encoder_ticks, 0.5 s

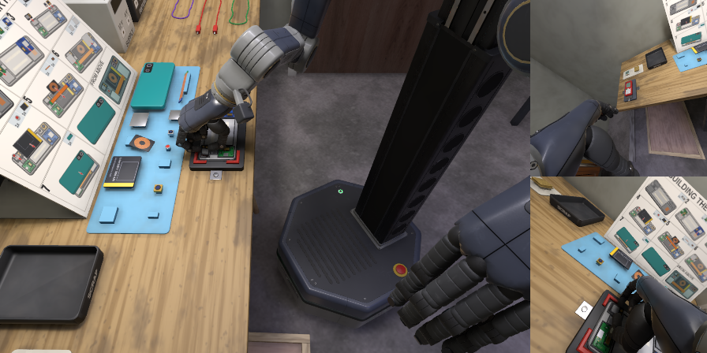R joints 23 15 -60 110 -18 -96 57, 437 -93 865, 2 4 -100, 92 -38 0, 4, tips 18 33 107, 19 59 108, 6 45 63, -10 43 56, -22 42 51. L joints -95 -66 144 125 79 -114 19, 334 359 1116, 0 0 -100, -100 0 0, 96, tips 15 12 123, 21 -106 124, 4 -106 125, -13 -107 122, -28 -104 102. Torso joints 589. Base. Camera 536 389 1420, -26 -53 -81, -89 45 -1
2312,2218,1363,3303,1844,953,2693,4,18,33,107,19,59,108,6,45,63,-10,43,56,-22,42,51,969,1293,3692,3465,2950,756,2260,96,15,12,123,21,-106,124,4,-106,125,-13,-107,122,-28,-104,102,589,0,0,2048

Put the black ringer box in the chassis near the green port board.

2313,2217,1362,3303,1843,955,2693,11,18,27,106,19,63,108,6,44,64,-10,43,56,-21,42,51,969,1292,3692,3465,2951,756,2260,96,15,12,123,21,-106,124,4,-106,125,-13,-107,122,-28,-104,102,589,0,0,2048
